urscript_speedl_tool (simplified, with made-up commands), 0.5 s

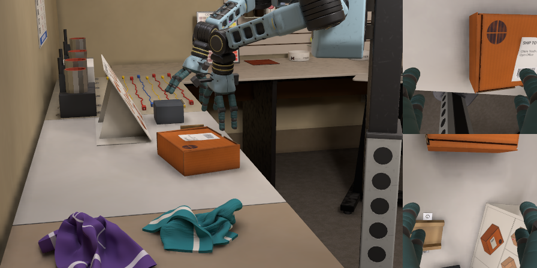R -56 402 2025, -32 94 -13, -87 -34 -36, 112, tips 19 -66 131, 19 66 131, -19 66 131, -19 -66 131. L 43 393 1657, -8 98 20, -37 -21 91, 112, tips 19 66 131, 19 -66 131, -19 -66 131, -19 66 131. Base. Camera 575, 0 26 97, 100 2 0

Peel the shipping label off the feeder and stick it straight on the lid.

halt
